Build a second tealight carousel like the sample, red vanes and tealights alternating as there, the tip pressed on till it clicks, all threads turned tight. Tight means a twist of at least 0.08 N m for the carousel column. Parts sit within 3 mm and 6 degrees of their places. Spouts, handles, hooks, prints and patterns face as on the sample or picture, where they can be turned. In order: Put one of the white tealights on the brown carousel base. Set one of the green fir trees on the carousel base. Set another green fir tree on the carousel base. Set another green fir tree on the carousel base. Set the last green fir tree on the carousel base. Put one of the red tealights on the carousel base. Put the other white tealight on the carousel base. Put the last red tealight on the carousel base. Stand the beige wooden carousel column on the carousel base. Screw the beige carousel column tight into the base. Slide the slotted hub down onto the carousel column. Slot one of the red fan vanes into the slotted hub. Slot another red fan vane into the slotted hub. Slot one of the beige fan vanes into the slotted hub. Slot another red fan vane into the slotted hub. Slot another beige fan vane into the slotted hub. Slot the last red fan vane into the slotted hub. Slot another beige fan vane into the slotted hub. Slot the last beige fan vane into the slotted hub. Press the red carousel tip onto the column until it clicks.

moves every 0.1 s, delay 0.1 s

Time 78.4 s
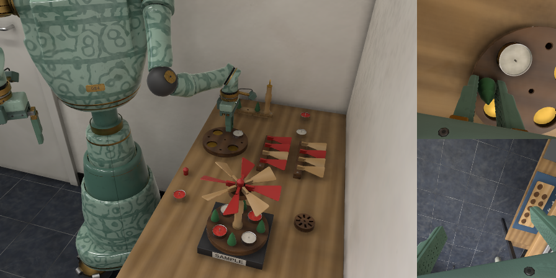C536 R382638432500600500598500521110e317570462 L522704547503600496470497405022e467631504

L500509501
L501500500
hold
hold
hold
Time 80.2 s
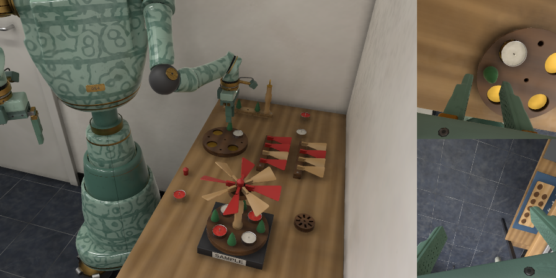C536 R382638432500600500598500521110e318570462 L522692550503600496474497404036e469628502

L502487539501494501500e531506512
L502491548501493501500e536511520
L503496556501493502500
L503500561501492502500
L503505558502492501500
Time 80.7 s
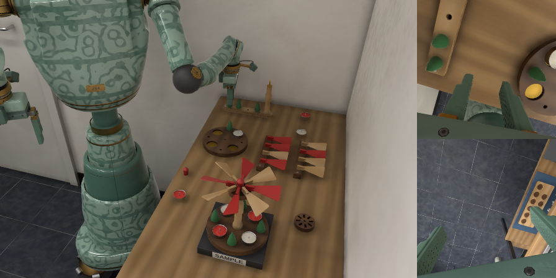C536 R382638432500600500598500521110e317570462 L524687577501600498487498401036e490633514

L503508550502493501500
L501513533501495501500
L500516518501497500500
L500511507
L500504501
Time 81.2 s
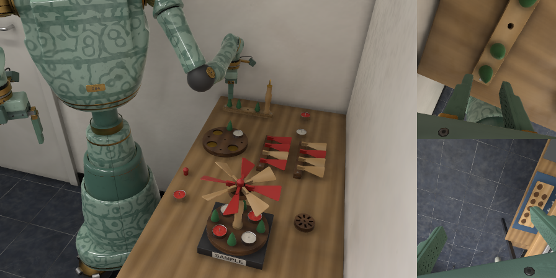C536 R382638432500600500598500521110e317570462 L525693592500600500495500400036e495639526

L500500500500500500500
hold
hold
L498511500
L497521499
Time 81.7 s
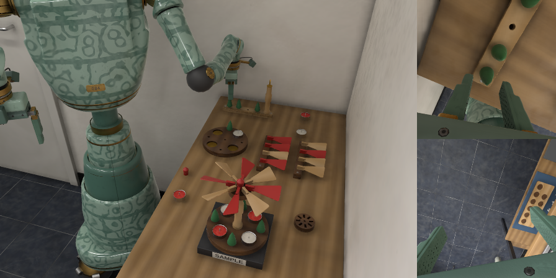C536 R382638432500600500598500521110e318570462 L525694592500600500495500400036e495639526

L498524499
L499521499e488508505
L499515500e486509506
L499509500e488508506
L500504501e493504504
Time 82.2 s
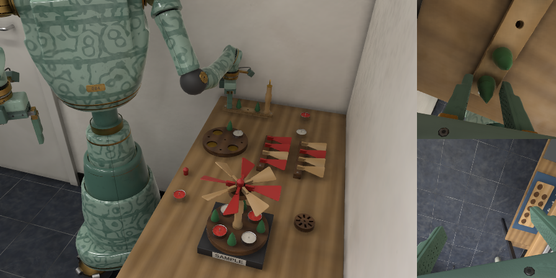C536 R382638432500600500598500521110e318570462 L524704592500600500495500400036e489643529

hold
hold
hold
L499500500500499500476
hold
hold
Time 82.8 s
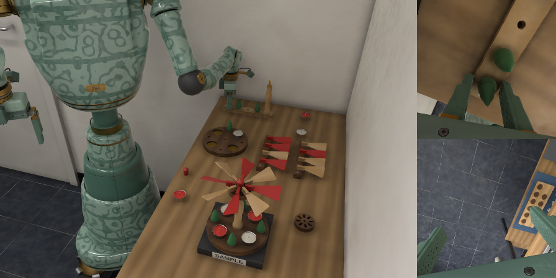C536 R382638432500600500598500521110e318570462 L524705592500600500495500400022e488644530

hold
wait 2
L500492500
L500484499
L498479493
L494479485
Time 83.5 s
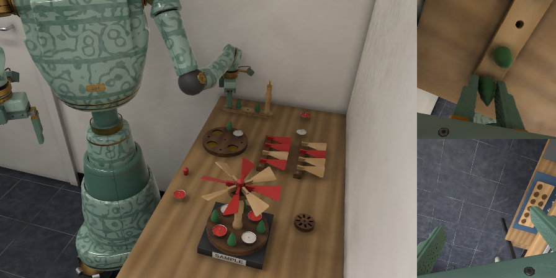C536 R382638432500600500598500521110e318570462 L524702592500600500496500400022e488644529

L489482472
L485486461500500501500
L481490450
L478494445
L477498442e456473460
